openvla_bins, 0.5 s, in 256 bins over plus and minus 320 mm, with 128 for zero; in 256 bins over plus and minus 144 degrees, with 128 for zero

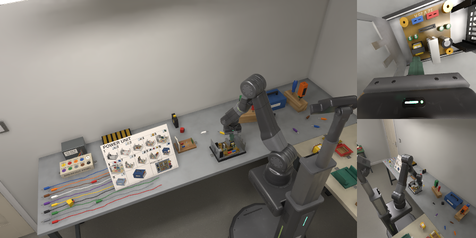R 363 136 1930, 8 74 67, -99 16 -5, 0. Base. Camera 1470, -8 -74 -67

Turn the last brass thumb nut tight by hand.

128 130 129 132 169 166 0 128 128 128
